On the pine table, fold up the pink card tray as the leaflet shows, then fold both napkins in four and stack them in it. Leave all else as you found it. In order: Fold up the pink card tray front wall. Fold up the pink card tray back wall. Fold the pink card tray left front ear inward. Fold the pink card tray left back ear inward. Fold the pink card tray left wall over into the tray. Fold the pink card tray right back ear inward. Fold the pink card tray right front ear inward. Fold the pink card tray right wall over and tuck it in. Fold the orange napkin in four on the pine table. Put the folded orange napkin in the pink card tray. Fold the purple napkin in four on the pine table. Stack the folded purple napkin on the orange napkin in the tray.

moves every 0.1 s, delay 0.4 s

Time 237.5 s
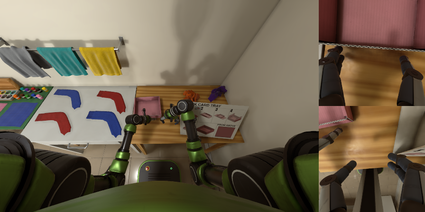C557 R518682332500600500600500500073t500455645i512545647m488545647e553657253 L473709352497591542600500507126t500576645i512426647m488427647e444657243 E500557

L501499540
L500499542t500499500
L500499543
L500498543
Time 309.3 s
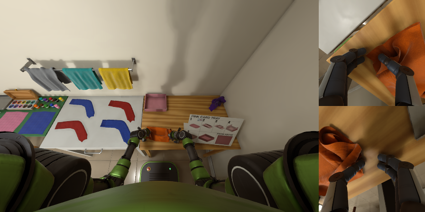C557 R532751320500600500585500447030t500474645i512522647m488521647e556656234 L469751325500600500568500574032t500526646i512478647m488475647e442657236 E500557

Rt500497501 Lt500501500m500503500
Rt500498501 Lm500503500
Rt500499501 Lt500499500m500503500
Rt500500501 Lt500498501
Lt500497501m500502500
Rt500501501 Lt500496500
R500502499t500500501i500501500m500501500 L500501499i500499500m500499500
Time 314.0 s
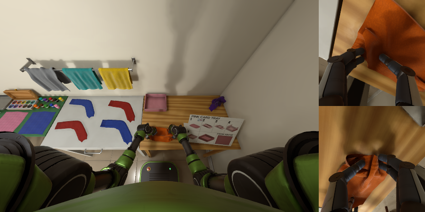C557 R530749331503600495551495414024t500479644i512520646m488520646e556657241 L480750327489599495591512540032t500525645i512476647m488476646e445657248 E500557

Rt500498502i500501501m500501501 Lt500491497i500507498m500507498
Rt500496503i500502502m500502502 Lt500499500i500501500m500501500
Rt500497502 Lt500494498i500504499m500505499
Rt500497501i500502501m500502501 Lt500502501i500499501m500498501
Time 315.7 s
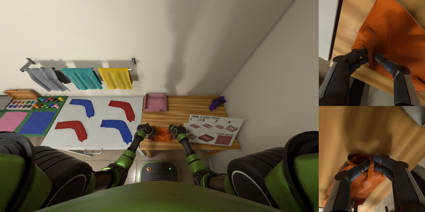C557 R530749330503600495551495414002t500490643i512510645m488509645e556657241 L480750327489599495591512540014t500515645i512485646m488485646e445657248 E500557

Rt500507497i500494498m500494498 Lt500496500i500505500m500505500
Rt500515493i500488495m500488495 Lt500497501
Rt500515493i500488495m500488495 Lt500496500i500504500m500504500
Lt500496500i500505500m500505500
Ri500489496m500489495 Lt500495500i500505500m500505500
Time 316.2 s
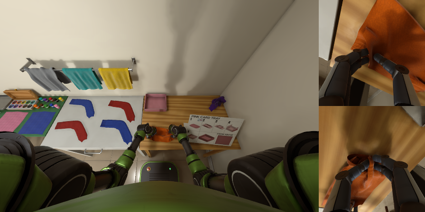C557 R530749330503600495551495414002t500490643i512509645m488509645e556657241 L480750327489599495591512540008t500513645i512487646m488488646e445657248 E500557

Rm500488495 Lt500496500i500505500m500505500
Lt500495500i500505500m500505500
Rt500513493i500489495 Lt500494500i500506500m500506500
Lt500497499i500503499m500503499
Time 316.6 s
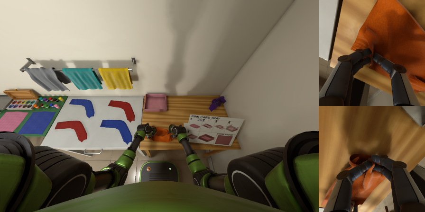C557 R530749330503600495551495414000t500494642i512507644m488507645e556657241 L480750327489599495591512540000t500508645i512493647m488493647e445657248 E500557

Lt500488494i500510495m500510495
Lt500479488i500517491m500517491
Lt500475486i500521490m500521490
Lm500520490
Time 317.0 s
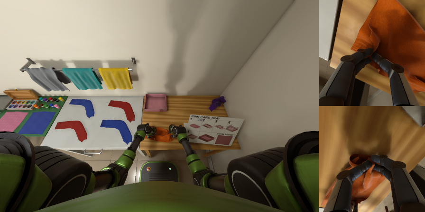C557 R530749330503600495551495414000t500494642i512506644m488507645e556657241 L480750327489599495591512540000t500507647i512494648m488494648e445657248 E500557

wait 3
R500494499 L499494500500499500500
R500488500501499500500 L499488500501497500500
R500482500 L498481500501496499500
R500478501i500489495 L498477500501495499500
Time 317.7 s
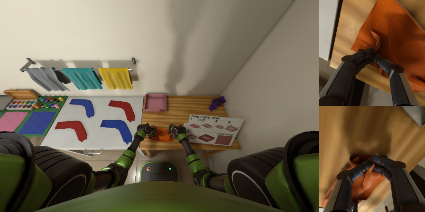C557 R530749330503600495551495414000t500494642i512506644m488507645e556657241 L480750327489599495591512540000t500506646i512495648m488495647e445657248 E500557

R499475501501499500500 L497474502501494498500
R499473502501499501500 L497472504501494498500
R499472503501499501500 L497471505501493498500
R499471504501498501500 L497470506501493498500
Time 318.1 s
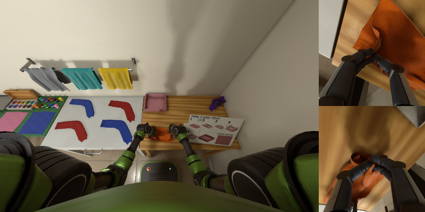C557 R530745331503600496552495415000t500494642i512506644m488507645e556657239 L479746327490599496590511543000t500506646i512495648m488495647e444657245 E500557

R499469506501498501500 L497469509502492497500
R498468508501498501500 L496469512502492497500
R498467511501498501500 L495469515502492497500
R497467514502497501500 L495469518502492497500
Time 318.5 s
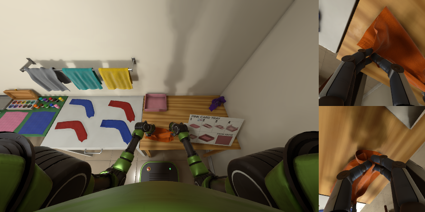C557 R530737332502600497553497415000t500494642i512506644m488507645e557657237 L479737329493600496586508550000t500506646i512495648m488495647e443657243 E500557

R498468515 L495469520503492497500
R498469516501497501500 L496469521503492497500
R498469516 L496469521502492497500
R498470517501497500500 L497470521501492498500
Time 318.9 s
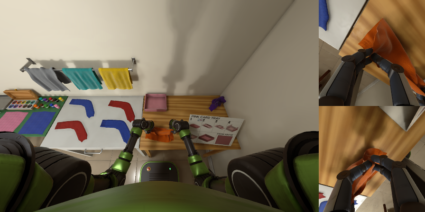C557 R529726335501600499555498416000t500494642i512506644m488506645e556657238 L477727333496600498582504557000t500506646i512495648m488495647e443657242 E500557

R498472518 L496471521501493499500
R498474518500497500500 L497473520500493500500
R499475519 L498474520500494500500
R499477518500498500500 L498476518500494500500
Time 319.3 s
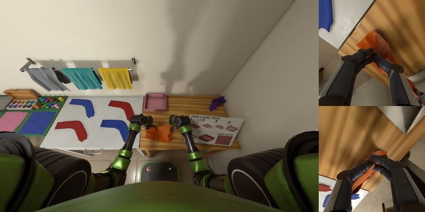C557 R528717341500600500557500418000t500494642i512506644m488506645e556657242 L476717340500600500577500564000t500506646i512495648m488495647e444657245 E500557

R499479518500498500500 L498478518500495500500
R499481516 L498480516500495500500
R499483515500498500500 L498482515500496500500
R499486513 L499484513500496500500
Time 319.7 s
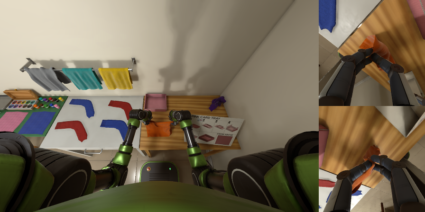C557 R528709347500600500559500420000t500494642i512506644m488506645e554657248 L475709347500600500572500570000t500506646i512495648m488495647e445657250 E500557

R499490509
hold
R500497501
L500498499
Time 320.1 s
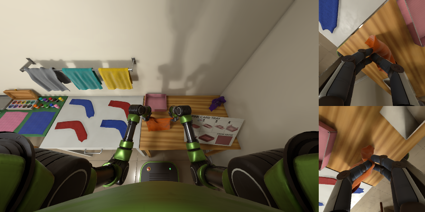C557 R528703352500600500561500421000t500494642i512506644m488506645e553657253 L475703352500600500568500573000t500506646i512495648m488495647e446657255 E500557

hold
hold
hold
hold
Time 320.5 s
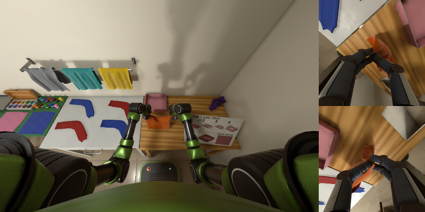C557 R528702353500600500561500421000t500494642i512506644m488506645e553657254 L475702353500600500567500574000t500506646i512495648m488495647e446657256 E500557

hold
hold
L499499499
R500496499500500501500 L498497499499499498500
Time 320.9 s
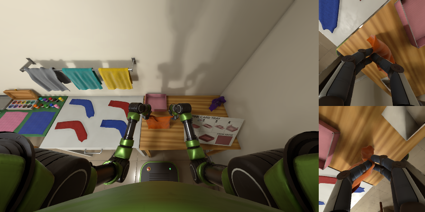C557 R528702353500600500561500421000t500494642i512506644m488506645e553657255 L475702353500600500567500574000t500506646i512495648m488495647e446657256 E500557

R500493499499500502500 L496493500497499496500
R500489500498501502500 L495489501495498494500
R500486501498501503500 L494486502493498492500
R500484501497501503500 L492484502492498491500
R501483501497501504500 L491483502492498490500
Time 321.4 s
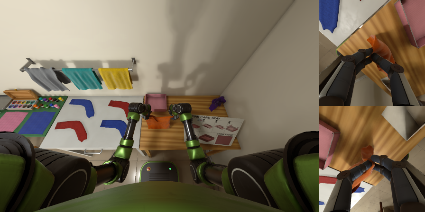C557 R528702353500600500561500421000t500494642i512506644m488506645e553657255 L474702353501600499567500574000t500506646i512495648m488495647e446657256 E500557

R501482501497501504500 L491482501491498490500
R501482501497501504500 L491482501491498489500
R500482501497501504500 L492483501491497490500
R500483501497501504500 L492484501492497490500
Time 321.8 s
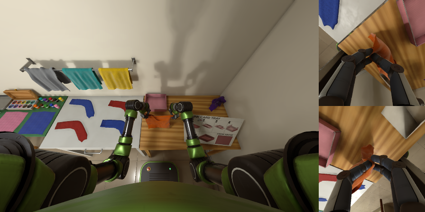C557 R528698354496600497560500420000t500494642i512506644m488506645e553657257 L473698354510599492565500576000t500506646i512495648m488495647e446656261 E500557

R500485501498501503500 L493486501493498492500
R500487500498501503500 L494488501494499493500
L496491500496499495500
hold
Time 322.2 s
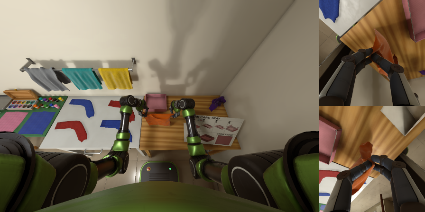C557 R528692354492599494559500420000t500494642i512506644m488506645e553656260 L470692354521596483563500577000t500506646i512495648m488495647e445655266 E500557

hold
hold
R501499499
hold
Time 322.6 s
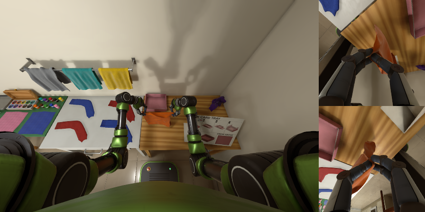C557 R528689354489599492559500419000t500494642i512506644m488506645e553656261 L469689355528593478562500578000t500506646i512495648m488495647e444654268 E500557

hold
hold
hold
hold
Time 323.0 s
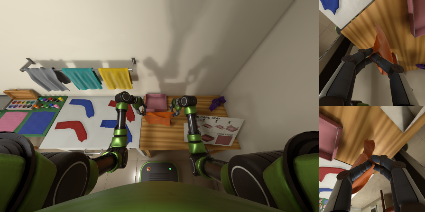C557 R528688354489599492559500419000t500494642i512506644m488506645e553656261 L469688355530593477562500579000t500506646i512495648m488495647e444654269 E500557

hold
hold
hold
hold
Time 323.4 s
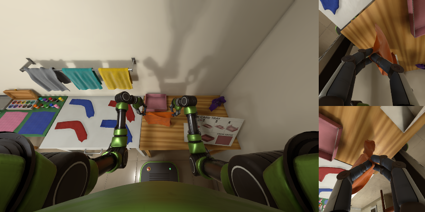C557 R528688354489599492559500419000t500494642i512506644m488506645e553656261 L469688355529593477562500579000t500506646i512495648m488495647e444654269 E500557

hold
hold
hold
hold
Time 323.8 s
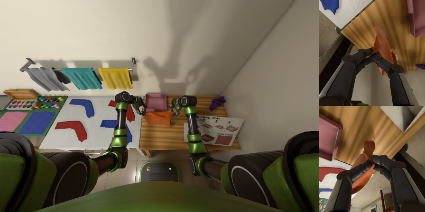C557 R528688354489599492559500419000t500494642i512506644m488506645e553656261 L469688355529593477562500579000t500506646i512495648m488495647e444654269 E500557

hold
hold
hold
hold
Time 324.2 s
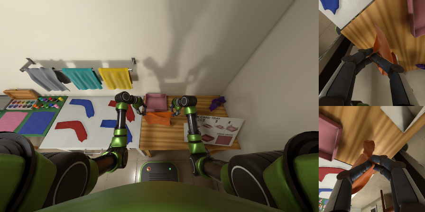C557 R528688354489599492559500419000t500494642i512506644m488506645e553656261 L469688355529593477562500579000t500506646i512495648m488495647e444654269 E500557

hold
hold
hold
R500497504 L499497505
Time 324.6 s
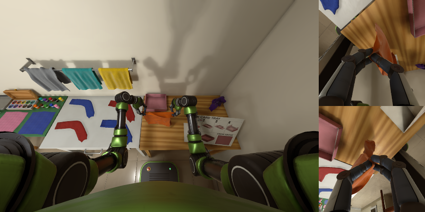C557 R528688354489599492559500419000t500494642i512506644m488506645e553656261 L469688355529593477562500579000t500506646i512495648m488495647e444654269 E500557

R500495510 L499495510
R500494516 L499494516
R500494519 L499495518
R500495520 L499495521
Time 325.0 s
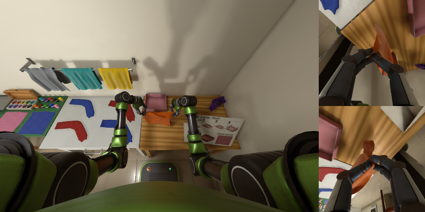C557 R528688354489599492559500419000t500494642i512506644m488506645e553656262 L469688355529593477562500579000t500506646i512495648m488495647e444654269 E500557

R500495522 L499496522
R501496523 L499496523
R501497524 L499497524
R500498526 L499497526
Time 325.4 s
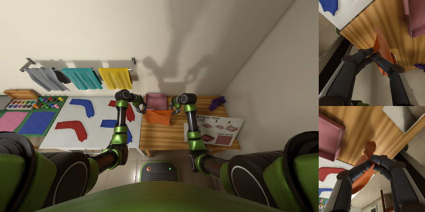C557 R528687359489599492559500419000t500494642i512506644m488506645e553655267 L468687360529593477562500579000t500506646i512495648m488495647e443653275 E500557

R500499527 L498499528
R499501531 L498502530
R499504532 L498505532
R499509525t500514493 L498508525
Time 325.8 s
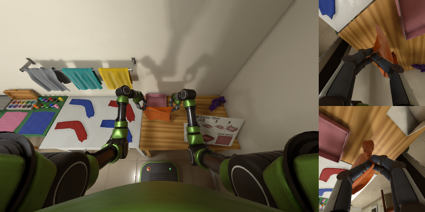C557 R528686367489599492559500419000t500494642i512506644m488506645e552653275 L468686367530593477562500578000t500506646i512495648m488495647e443650282 E500557

R499512514501500499500 L498512515
R499518498m500488494 L498518499
R499522485502500498500 L499523485
R499526475502500498500 L499526475
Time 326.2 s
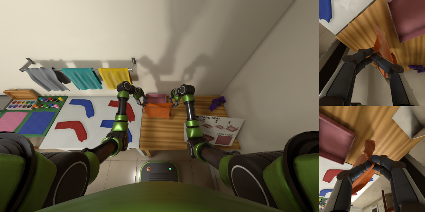C557 R527687377489599491559500419000t500494642i512506644m488506645e551649283 L468687377530593477562500578000t500506646i512496648m488495647e443646291 E500557

R499527471502500498500 L499527471
R500527470502500498500 L499527470500500501500
R500527471502500498500 L499526471501500501500
R500525471502500498500 L499525471
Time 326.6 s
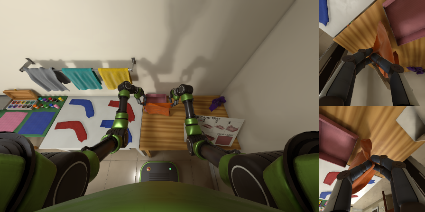C557 R527692377490599492559499419000t500494642i512506644m488506645e551650282 L467692378530593477562500579000t500506646i512496648m488495647e443646290 E500557

R499525470501500498500 L499525471501500502500
R499524469501500498500 L498524469
R499524468501500498500 L499524468501500502500
R500524468502500498500 L499524468
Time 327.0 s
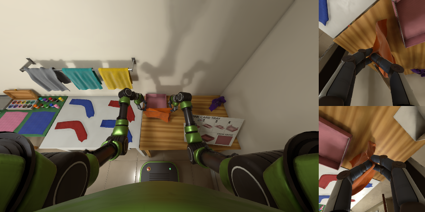C557 R527701369493600495559500419000t500494642i512506644m488506645e552654270 L467701369529593477562500578000t500506646i512496648m488495647e443651280 E500557

R500524468 L499524469501500502500
R500525468501500498500 L500524469501500502500
R500525469501500498500 L500524470502500502500
R500525470 L500525469502500502500
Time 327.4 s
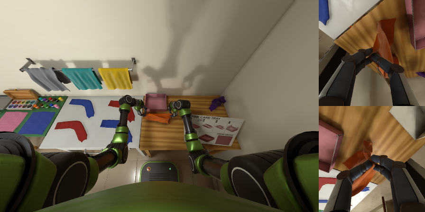C557 R526709359495600496559500419000t500494642i512506644m488506645e553656260 L467709359527594478562500579000t500506646i512496648m488495647e443654270 E500557

R500524470502500498500 L500524470502500502500
R500524469 L500524469502500502500
R501523469 L500523470502500502500
R501522470501500499500 L499523470502500502500
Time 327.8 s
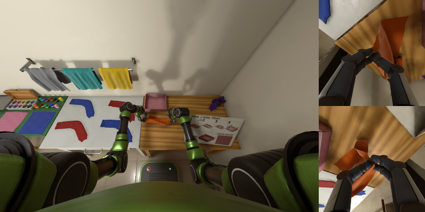C557 R526717350497600497558500419000t500494642i512506644m488506645e554657251 L467717350526594480562500579000t500506646i512496648m488495647e444656260 E500557

R500522471501500499500 L499522471502500503500
R500521471501500498500 L500521471
R500520471 L500520471502500503500
R501519471 L500519471502500503500
